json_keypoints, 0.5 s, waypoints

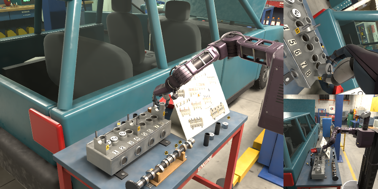R 557 -68 1018, 9 -35 -93, 97 26 0, 23, tips 13 20 104, 20 56 105, 5 55 105, -8 35 47, -18 35 43. Base. Camera -75 832 1559, 58 -70 -41, -76 -65 2
{"arm": {"points": [546.4, -25.4, 1129.9, 536.6, -73.6, 1018.3, 578.3, -62.5, 1018.2], "thumb": [12.7, 19.7, 104.4], "index": [20.4, 56.0, 105.1], "middle": [5.4, 55.0, 105.2], "ring": [-8.4, 35.2, 47.3], "little": [-18.2, 34.7, 43.0]}, "base": [0.0, 0.0, 0.000]}

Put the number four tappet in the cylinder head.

{"arm": {"points": [593.3, 87.0, 1163.2, 591.0, 41.0, 1051.5, 618.2, 48.3, 1051.5], "thumb": [13.8, 35.2, 100.5], "index": [19.1, 47.6, 102.6], "middle": [5.1, 47.4, 102.4], "ring": [-8.5, 35.1, 47.4], "little": [-17.9, 34.8, 42.8]}, "base": [-0.5, 0.0, 0.000]}
